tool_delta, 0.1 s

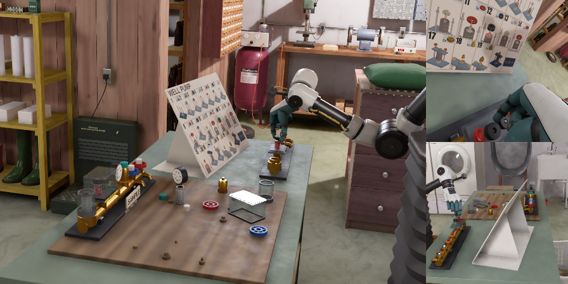R 238 479 1745, 1 100 -1, -41 1 91, 16, tips 15 25 124, 15 69 125, 6 43 70, -10 41 62, -22 39 56. Base. Camera 1482, 1 28 96, 100 -4 0

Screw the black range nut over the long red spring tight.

R501501500499501442499t500500501i500500500m500500503r500499502l501500503 B500500500
